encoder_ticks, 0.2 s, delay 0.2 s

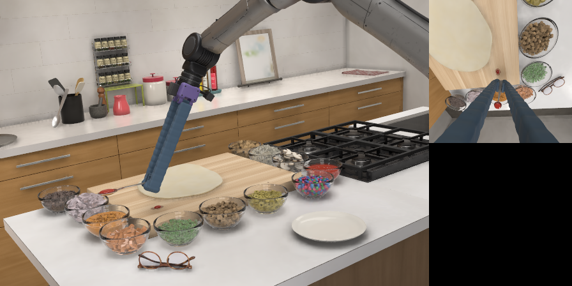R joints -15 49 70 30 51 -77, 910 395 129, 12 43 -90, -97 26 0, 5. Torso joints 228. Camera -401 1040 602, 81 -54 -25, -57 -82 -7
1880,2605,2843,2386,2628,1169,5,228

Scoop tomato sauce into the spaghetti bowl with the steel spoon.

1865,2601,2832,2338,2627,1203,0,228
